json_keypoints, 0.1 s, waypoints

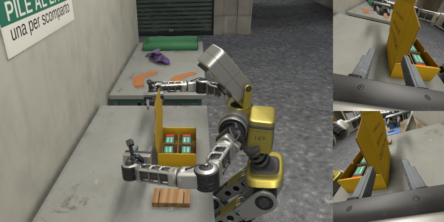R 498 -108 158, -32 94 -14, 95 32 -3, 53. L 402 308 158, 12 -98 -14, -99 -12 0, 52. Base. Camera -86 1476 933, 28 -86 -43, -96 -29 -4
{"right": {"points": [536.0, -220.0, 174.5, 463.3, -119.1, 158.9, 532.0, -95.9, 157.0]}, "left": {"points": [387.1, 426.3, 174.8, 365.8, 303.9, 158.2, 437.2, 312.7, 158.0]}, "base": [0.0, 0.0, 0.000]}

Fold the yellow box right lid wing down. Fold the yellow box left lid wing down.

{"right": {"points": [531.5, -205.4, 176.2, 459.0, -104.7, 158.8, 527.8, -81.6, 156.8]}, "left": {"points": [386.7, 410.4, 175.3, 365.6, 288.1, 158.2, 436.9, 297.0, 157.8]}}
